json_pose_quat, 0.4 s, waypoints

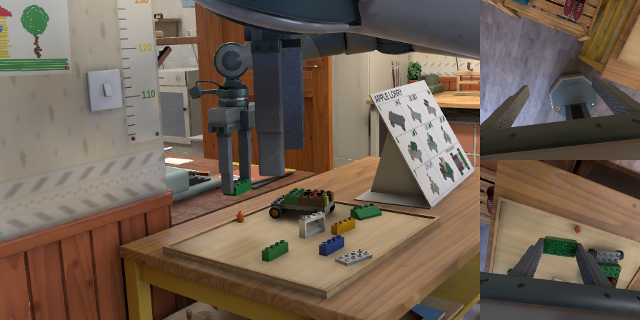R 716 -471 910, 0 0 -100, -29 -96 0, 63. L 515 88 1090, 0 0 -100, 0 -100 0, 128. Base. Camera 404 717 1212, 24 -95 -20, -97 -24 -5
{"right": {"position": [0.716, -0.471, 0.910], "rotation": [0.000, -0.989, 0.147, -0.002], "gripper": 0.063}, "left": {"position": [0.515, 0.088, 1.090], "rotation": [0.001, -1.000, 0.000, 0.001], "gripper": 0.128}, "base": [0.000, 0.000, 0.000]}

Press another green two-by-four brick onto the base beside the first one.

{"right": {"position": [0.653, -0.577, 0.907], "rotation": [0.001, -0.994, 0.111, 0.001], "gripper": 0.050}, "left": {"position": [0.515, 0.087, 1.090], "rotation": [0.000, -1.000, -0.001, 0.000]}}
